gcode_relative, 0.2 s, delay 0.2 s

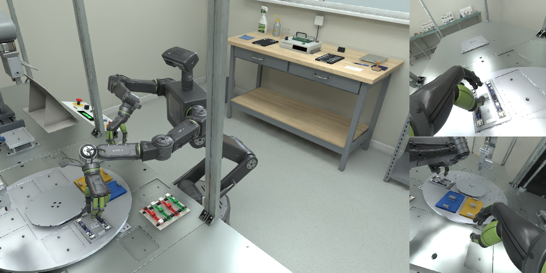R 444 178 108, 1 37 -93, 96 24 11, 26, tips 15 26 125, 24 67 126, 7 67 125, -10 40 66, -21 39 59. L 632 534 68, 30 24 -92, 35 -93 -12, 25, tips 15 -27 124, 23 -67 126, 6 -66 125, -10 -40 66, -21 -39 59. Base. Camera 650 1512 939, -37 -77 -52, -90 43 2

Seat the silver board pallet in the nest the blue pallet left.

T1 G91 G1 X0.0 Y0.0 Z0.0 A0.0 B0.0 C0.0 S26.0
T2 G91 G1 X0.2 Y0.8 Z0.5 A-0.3 B0.1 C0.4 S25.1
